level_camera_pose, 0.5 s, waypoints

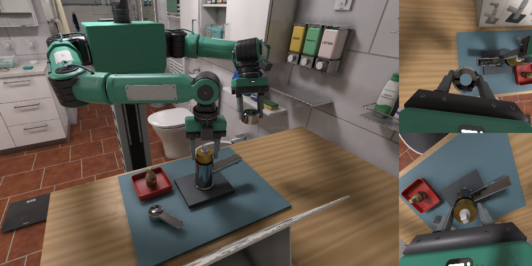R 18 389 553, 0 100 0, 99 0 10, 57. L 173 314 674, 8 92 -39, -98 0 -20, 56. Base. Camera 531, 0 49 87, 100 -1 0
R505597388500600500599500510057 L543578419508592461402500480056 B500500500

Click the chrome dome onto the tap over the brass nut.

R505597388500600500539500592057 L543578419508592461402500480046
